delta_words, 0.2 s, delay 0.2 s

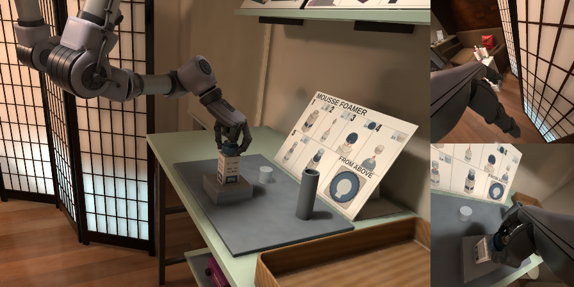R 63 334 860, 0 100 1, 95 0 -30, 41, tips 15 18 124, 23 74 125, 5 74 125, -12 42 56, -28 40 51. L -488 151 1393, 12 94 33, 94 0 -35, 96, tips 15 12 123, 26 -105 124, 5 -106 125, -16 -106 122, -40 -102 103. Base. Camera 495, 2 36 93, 100 -6 0

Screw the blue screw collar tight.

R up 1 tipnear 1 cw 1 open 3t501499500i500502500m500502500r500499500l500500500 L right 0 B500500500
